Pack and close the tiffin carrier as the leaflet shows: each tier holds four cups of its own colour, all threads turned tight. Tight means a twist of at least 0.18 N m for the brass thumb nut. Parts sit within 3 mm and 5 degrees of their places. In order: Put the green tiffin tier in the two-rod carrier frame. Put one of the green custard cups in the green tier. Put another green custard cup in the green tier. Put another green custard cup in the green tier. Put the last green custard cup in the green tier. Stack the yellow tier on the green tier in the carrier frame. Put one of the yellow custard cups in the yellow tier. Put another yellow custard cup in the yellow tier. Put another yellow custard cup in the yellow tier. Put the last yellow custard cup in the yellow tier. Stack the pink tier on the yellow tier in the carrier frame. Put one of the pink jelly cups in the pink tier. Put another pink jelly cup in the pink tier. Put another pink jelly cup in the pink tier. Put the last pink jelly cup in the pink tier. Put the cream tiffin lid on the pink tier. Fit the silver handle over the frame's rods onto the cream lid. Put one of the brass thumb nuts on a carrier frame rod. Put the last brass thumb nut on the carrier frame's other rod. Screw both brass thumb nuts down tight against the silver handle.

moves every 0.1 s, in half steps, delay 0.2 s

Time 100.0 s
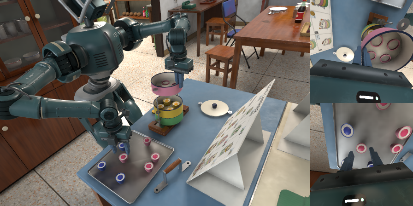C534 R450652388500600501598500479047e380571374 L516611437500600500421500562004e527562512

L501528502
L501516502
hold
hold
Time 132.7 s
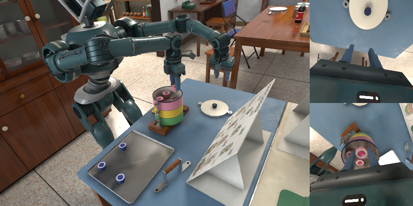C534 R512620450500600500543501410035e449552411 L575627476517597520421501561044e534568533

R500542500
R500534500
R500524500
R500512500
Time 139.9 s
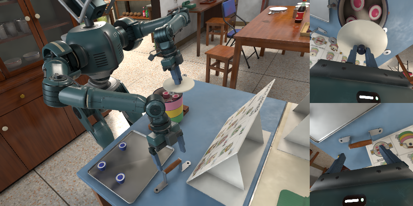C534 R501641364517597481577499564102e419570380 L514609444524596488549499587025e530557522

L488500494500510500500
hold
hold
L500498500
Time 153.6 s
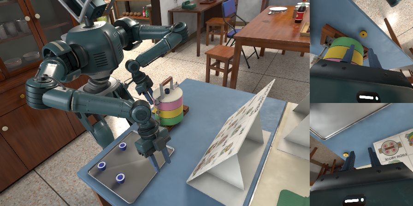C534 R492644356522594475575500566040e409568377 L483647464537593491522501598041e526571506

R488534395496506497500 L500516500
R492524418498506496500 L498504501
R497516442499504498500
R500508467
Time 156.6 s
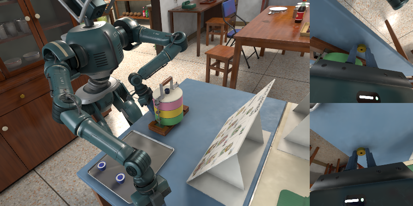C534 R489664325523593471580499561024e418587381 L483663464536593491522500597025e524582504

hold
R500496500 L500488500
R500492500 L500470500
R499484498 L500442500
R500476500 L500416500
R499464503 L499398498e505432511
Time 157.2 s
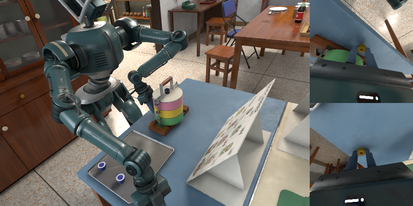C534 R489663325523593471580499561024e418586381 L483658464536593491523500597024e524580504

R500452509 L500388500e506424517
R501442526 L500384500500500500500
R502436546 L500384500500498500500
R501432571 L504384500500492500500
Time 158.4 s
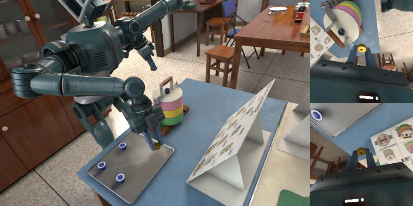C534 R489623369523593470580500560024e404557377 L490598466534593516458500591024e520537516

R504438620 L529500504500412500500
R506448619 L526500503500412500500
R506458619502502499500 L525500501502412499500
R504468620 L524500500502412499500e508502516
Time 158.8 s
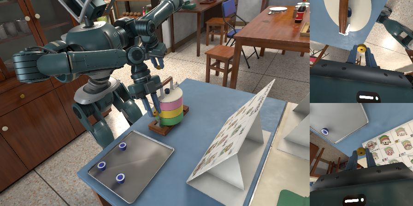C534 R490609395522593470580500560024e408548381 L496598467516593533410500543024e520537517

R504478615 L524500500500412500500e508500521
R504488600501500502500 L525500497499412498500e508500527
R502498583 L527500496500412500500e510502531
R501512557 L525500492500412500500
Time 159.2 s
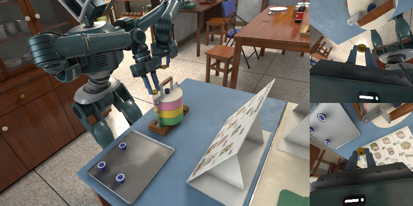C534 R490602420522593470581500559024e418540389 L502598467492593536403500477024e522538520

R500524533 L525500492500412500500
R501534515 L527500492502412499500
R501536506 L527500492502414499500
R501526502 L525502492500424500500
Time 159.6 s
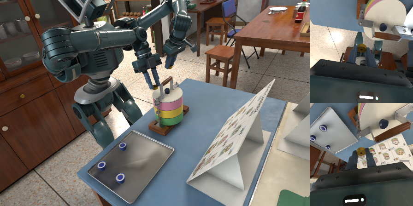C534 R490606431522593470581500559024e426539394 L508598466471593523439500421024e524538528

R500514500 L522506494500436500500
L515522495500456500500
L510538497500474500500
L504546500500488500500
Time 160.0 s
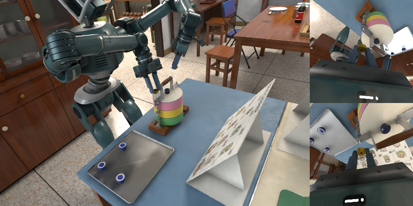C534 R490611432522593470581500559024e428541394 L513599464463593504489500401024e526539536

L500542500500496500500
R500500500 L500530500
L500516500
hold
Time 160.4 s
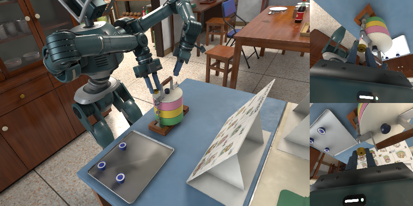C534 R490611432522593470581500559024e428542394 L514608464463593501497500400024e527542538

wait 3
L500500500
hold
hold
R500504500 L500504500500498500500
R500510500 L501510502
R501518502 L501518502
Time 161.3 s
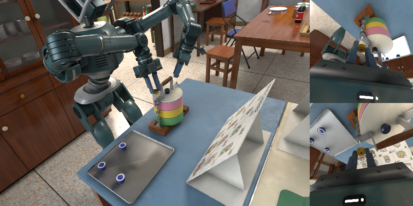C534 R490611432522593470581500559024e428542394 L514610464463593501497500400024e528543537

R501522502 L501524502502500499500
R500520500 L500520500
R498514501 L500512500
L500506500
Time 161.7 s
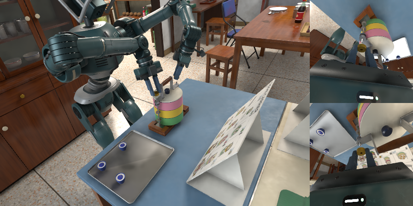C534 R490614432522593470581500559024e430543394 L514613464463593501498501400024e528544537

R500500500
hold
hold
R500502500 L500500500
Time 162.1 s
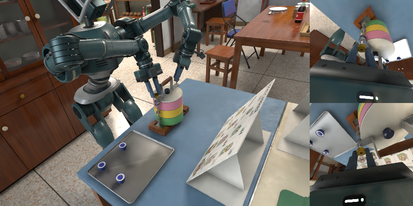C534 R490616432522593470581500559024e430544394 L514615464464593502498501400024e529545537

R500506500 L500504500
R500508500 L500508500
R500508500 L500510500
R500508500 L500510500
R500508500 L500508500
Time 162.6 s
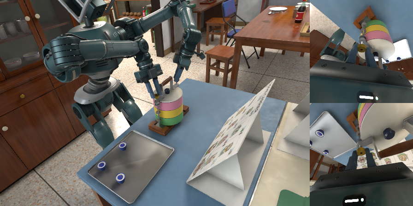C534 R490617432522593470581500559024e430545394 L514616464464593502498501400024e529545536

R500510500 L500508500
R500510500 L500510500
R500506500
L500502500
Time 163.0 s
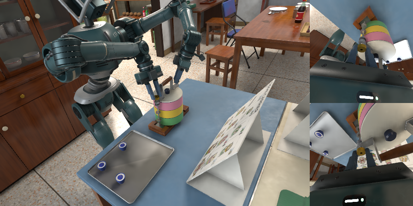C534 R490619432522593470581500559024e431546394 L514618464463593502498501400024e529546536

hold
hold
hold
R500500500500500500511 L500498500500500500511
hold
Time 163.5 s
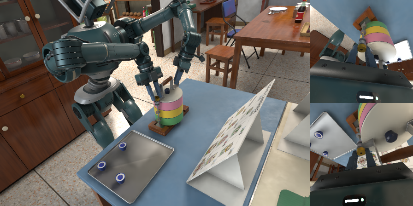C534 R490620432522593470581500559024e431546394 L514619464464593502498501400024e529547536

hold
hold
L502502499499494498500
R498500501507500505500e494496496 L502502499500462491500
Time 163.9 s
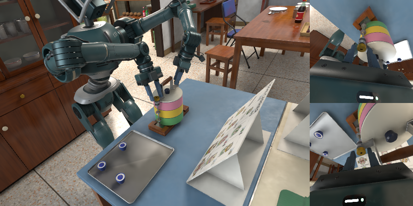C534 R490620432522593470581500559035e431546394 L514619464464593502498501400035e529547536

R498502501517500512500 L502502499504428480500e490472536
R498504501527500518500 L502504499509418469500e483460515
R499508503534498526500 L504506498518420463500
R498506501534500524500 L504506498522418467500e470450461
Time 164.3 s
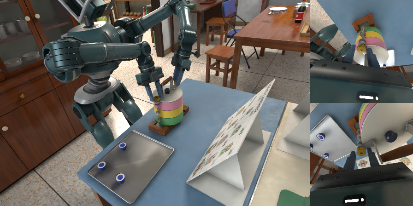C534 R490620432516596478581500559035e430546393 L514619464475597492533500406035e528543540

R498504501526500517481 L503504501520414477481
R499502503513500509500 L501502502514434487500
L501500502506470495500
hold
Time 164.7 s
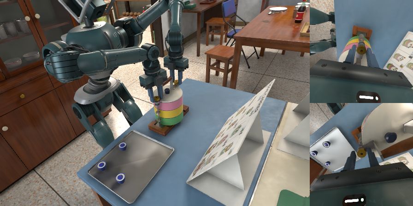C534 R490621432500600500580500559029e429553389 L515621464500600499582499442027e522533533

R500500500500500500500
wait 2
R498500501500548500500 L500500500500548500500
R498500501500598500500 L500500500500596500500
R498500501500614500500e501482506 L501500502500612500500
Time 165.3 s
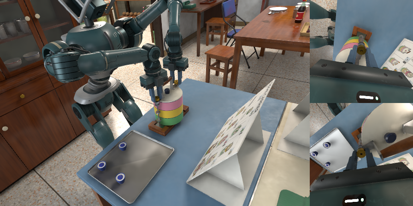C534 R490621433500600500580500559024e429554389 L515621464501600500585499448026e520531531

R500500500500614500500 L501500502500614500500
R500500500501614502500e500478509 L502500499500614500500
R500500500500614500500 L502500499500614500500
R500500500500614500500 L500500500500614500500
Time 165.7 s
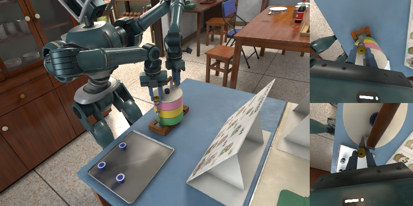C534 R490622432500600500599500484024e429551390 L515621464501600500523500403025e525537533

R500500500500614500500 L500500500500616500500
R500500500500614500500e501474511 L500500500498616501500e508518507
R500498500500614500500 L500500500498614501500
R500498500500614500500 L500500500500614500500
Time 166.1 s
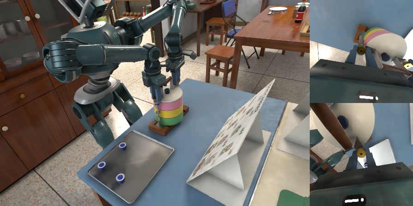C534 R489622433499600500551501414024e429546392 L515621464501600500440501420025e528543535

R502498499502616499500 L499500498500614500500
R502498499502616499500e500472518 L499500498500614500500e507516501
R502498499500614500500 L500500500500614500500
R500498500500614500500 L500500500500616500500
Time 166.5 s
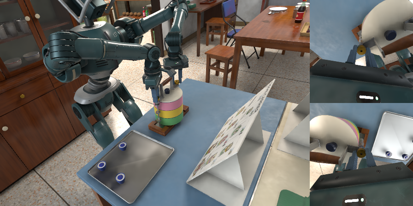C534 R489622433499600501467500406024e429541395 L515621464501600500400501494024e529547536

R500498500500614500500 L500500500500616500500e504514500
R500498500500614500500 L500500500500614500500
R500498500500614500500e503466530 L500500500502614499500
R500498500500614500500 L500500500502614499500
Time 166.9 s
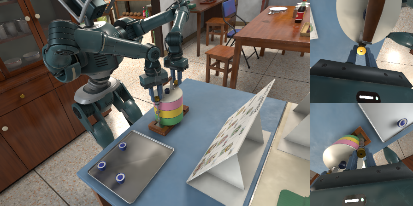C534 R489622433499600501407500464024e429535400 L515621464501600500432501573024e531551537

R500498500502608499511 L500500500500606500511e502508499
R500498500500566500500 L500500500500566500500
R499498498500522500500 L498500501502524499500
hold
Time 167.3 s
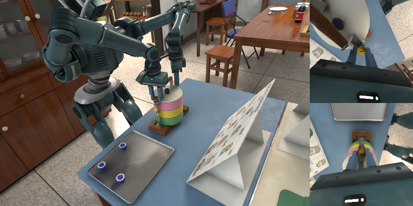C534 R490622433500600501412499547026e430528406 L515621464501600500509500600026e532554537

R500502500500492500500 L500502500500492500500
R501502502500450500500 L500500500500450500500
R500500500500408500500 L500500500500408500500
R499500498500390500500 L499500498500390500500e496486500
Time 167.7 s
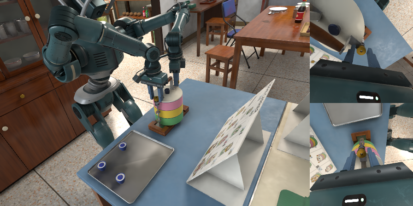C534 R489622432500600501416500554035e430527407 L515621464501600500518500598035e532554537

R500500500500386500500 L500500500500386500500
R500498500500386500500 L500498500498386501500
R500498500499386498500e498522481 L500500500498386501500e496482500
R498500501499386498500 L501500502500384500500
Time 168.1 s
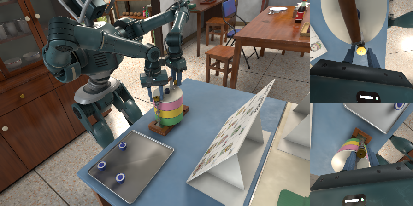C534 R490622433499600501402500479035e429534400 L515621464501600500444500583035e531551537

R498500501500386500500 L500498500500386500500
R500502500500386500500 L500500500500386500500
R502500499500386500500 L500500500500386500500e491478495
R500500500500386500500 L500500500500386500500
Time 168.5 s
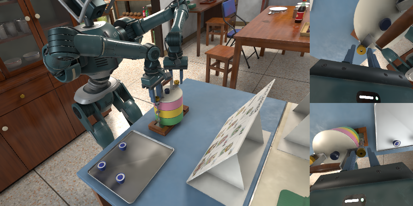C534 R489621433499600501453501412035e429540396 L515621464501600500401501510035e530548537

R500500500499386498500e500518491 L500498500500386500500
R500500500499386498500 L500500500500386500500
R500500500500386500500 L500500500500384500500
R499502498500386500500 L500500500500384500500e487474491
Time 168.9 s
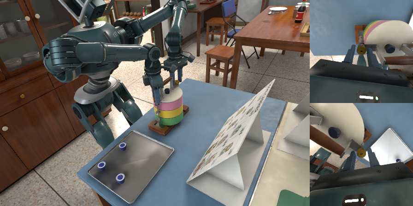C534 R489621433499600501537501407035e429545393 L515621464501600500428500430035e528544536

R499500498500386500500 L500500500500386500500
R498500501500386500500e499514494 L500498500500386500500
R501500502500386500500 L500500500500386500500
R500500500500386500500 L500500500500386500500
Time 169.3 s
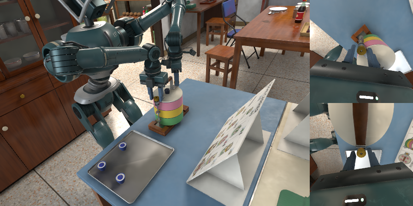C534 R489621432499600500595501469035e429550390 L515621464501600500508500400035e525539534

R500500500500394500481 L499500498501394502481
R500500500500434500500 L499500498501434502500
R500500500500476500500 L500500500500478500500
hold
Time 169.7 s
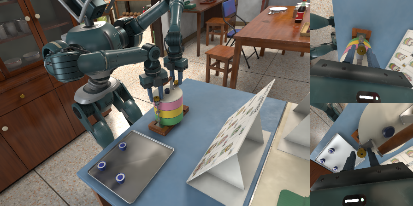C534 R489621433499600500586500551034e429554389 L515621464501600500580499440029e523534532

L501500502500500500500
hold
hold
R499500498500550500500e500486504 L501500502500548500500e504504503
R499500498500598500500 L501500502500598500500
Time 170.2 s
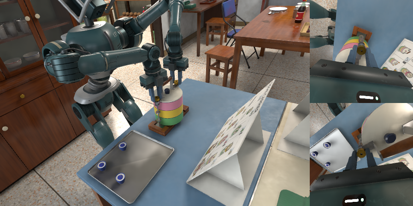C534 R489621433500600501580500560026e429555389 L515621464501600500586499448026e522533532

R499500498500614500500 L501500502499614498500
R499500498500616500500 L501500502499614498500
R499500498500616500500e500478509 L501500502500616500500
R499500498501616502500 L501500502502616499500
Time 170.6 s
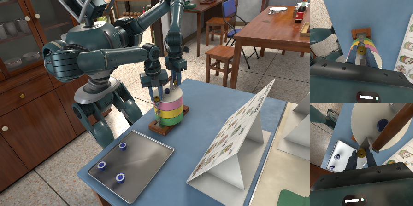C534 R490621433500600501600500507026e429552390 L515621464501600500544499410026e524536533

R499500498499616503500 L501500502499614498500e509520505
R497500499499618503500 L501500502500614500500
R497500499500618500500e500474513 L501500502500614500500
R497500499500616500500 L500500500500614500500
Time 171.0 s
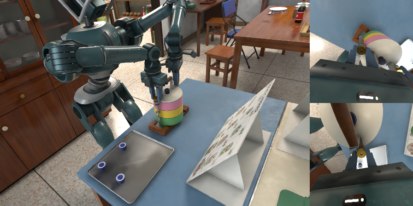C534 R490621433499600501569501428026e429548391 L515621464501600500459500409026e527542535

R498500501501616502500 L500500500500614500500e508516503
R498500501501616502500 L502500499500614500500
R498500501501616502500 L500500500500616500500
R498500501501616502500 L500500500500616500500e505514506
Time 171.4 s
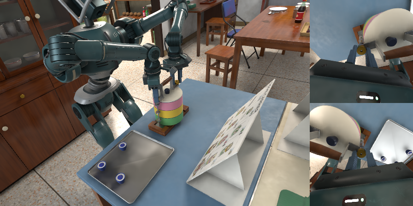C534 R490621433500600501489501401026e429543394 L515621464501600500404501473026e529546536

R498500501501616502500e502468523 L500500500500614500500
R498500501501614502500 L500500500500614500500
R501500502501614502500 L500500500500614500500
R499500503500614500500 L501500502500614500500
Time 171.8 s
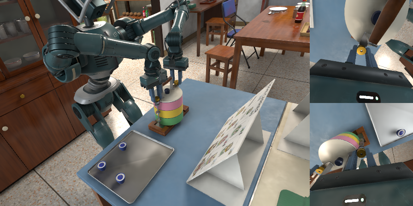C534 R489621433500600501416500445026e429537398 L515621464501600500417501556026e530550537

R501500502500614500500 L501500502500614500500e503510501
R501500502501606502510 L501500502500608500510
R500500500500566500509 L500500500500568500509
R500500500500522500500
